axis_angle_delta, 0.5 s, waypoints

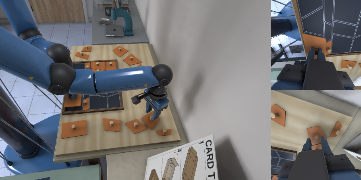R 640 -217 69, -1 0 -100, 45 -89 0, 35. L 300 -87 75, 1 0 -100, 96 -28 1, 14. Base. Camera 473 -619 682, 14 66 -74, 99 -14 6

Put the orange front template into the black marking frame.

right position: 0.2 -0.1 -0.2; rotation: -0.50 -0.85 -0.19 0.3
left position: 0.0 -0.1 -0.2; rotation: 0.23 0.13 0.96 0.5; gripper: 0.0
base: 0.0 0.0 0.0
